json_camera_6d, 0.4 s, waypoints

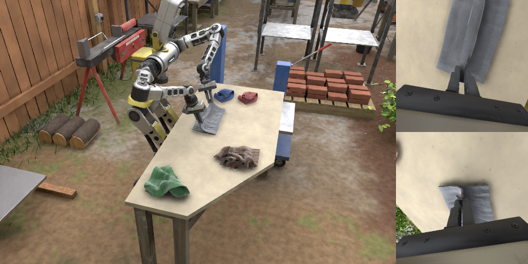R 16 -62 1834, 35 77 52, -90 13 42, 5. L 79 -196 2027, 24 95 20, -92 15 36, 11. Base. Camera 1803, 1 -83 -56
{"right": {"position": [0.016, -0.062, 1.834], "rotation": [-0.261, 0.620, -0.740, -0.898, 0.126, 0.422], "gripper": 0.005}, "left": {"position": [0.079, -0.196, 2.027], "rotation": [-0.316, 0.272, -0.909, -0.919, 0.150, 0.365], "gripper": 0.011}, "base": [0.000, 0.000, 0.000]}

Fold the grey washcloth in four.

{"right": {"position": [-0.007, -0.040, 1.860], "rotation": [-0.256, 0.620, -0.741, -0.880, 0.168, 0.444], "gripper": 0.004}, "left": {"position": [0.055, -0.171, 2.053], "rotation": [-0.327, 0.296, -0.898, -0.898, 0.199, 0.392], "gripper": 0.008}, "base": [0.000, 0.000, 0.000]}
